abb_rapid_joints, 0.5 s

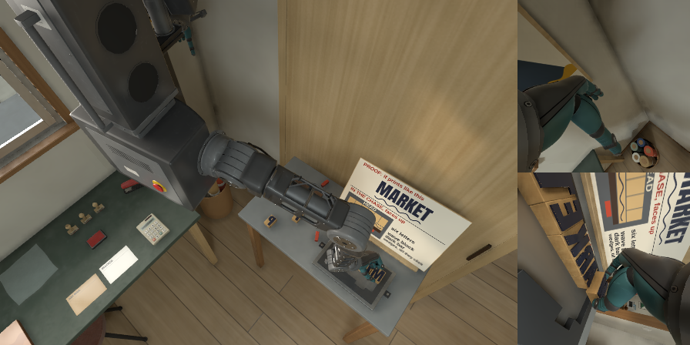R joints 15 79 -101 83 -28 -58 112, 162 -720 51, -15 -72 -68, 98 -20 -1, 30, tips 16 16 125, 15 76 125, 6 45 63, -10 43 56. L joints -34 135 39 118 86 -86 119, 496 301 526, 1 -1 -100, -49 -87 0, 96, tips 15 12 123, 21 -106 124, 4 -106 125, -13 -107 122. Torso joints 744. Base. Camera -300 -553 1300, 44 32 -84, 50 -86 -6
T_ROB_R: MoveAbsJ [15.2,78.8,-100.8,82.7,-28.2,-57.9,111.8], vmax, fine, tool0;
T_ROB_R: g_MoveTo 29.6;
T_ROB_R: Set_thumb [15.5,15.6,124.6];
T_ROB_R: Set_index [15.1,75.8,125.3];
T_ROB_R: Set_middle [6.5,44.8,62.8];
T_ROB_R: Set_ring [-9.9,43.0,56.0];
T_ROB_L: MoveAbsJ [-34.3,135.0,39.3,118.5,86.5,-85.7,119.3], vmax, fine, tool0;
T_ROB_L: g_MoveTo 96.0;
T_ROB_L: Set_thumb [15.0,12.0,123.1];
T_ROB_L: Set_index [21.1,-105.7,124.2];
T_ROB_L: Set_middle [4.0,-106.2,125.3];
T_ROB_L: Set_ring [-12.5,-106.9,121.5];
Set_torso [743.6];
Set_base [0.0,0.0,0.0];

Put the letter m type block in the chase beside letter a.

T_ROB_R: MoveAbsJ [15.0,77.5,-100.7,81.4,-28.0,-57.9,111.8], vmax, fine, tool0;
T_ROB_R: g_MoveTo 14.6;
T_ROB_R: Set_thumb [16.1,33.3,121.5];
T_ROB_R: Set_index [17.1,57.3,121.5];
T_ROB_R: Set_middle [6.5,44.8,62.7];
T_ROB_R: Set_ring [-9.9,43.4,56.0];
Set_base [-0.1,-0.2,0.0];
